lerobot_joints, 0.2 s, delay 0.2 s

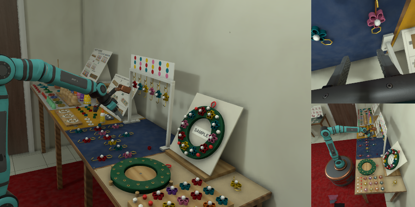R joints -21 0 112 -20 30 34, 741 226 102, 64 7 -76, -4 100 5, 56. Base. Camera 91 -1139 601, 54 80 -26, 84 -54 6
{"j1.pos": -21.5, "j2.pos": 0.4, "j3.pos": 111.7, "j4.pos": -20.4, "j5.pos": 30.0, "j6.pos": 34.5, "grip.pos": 51, "forward.pos": 0.0, "left.pos": 0.0, "turn_left.pos": 0.0}

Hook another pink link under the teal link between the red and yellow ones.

{"j1.pos": -25.8, "j2.pos": 6.3, "j3.pos": 107.6, "j4.pos": -19.2, "j5.pos": 39.6, "j6.pos": 36.2, "grip.pos": 51, "forward.pos": 0.2, "left.pos": -0.1, "turn_left.pos": 0.0}
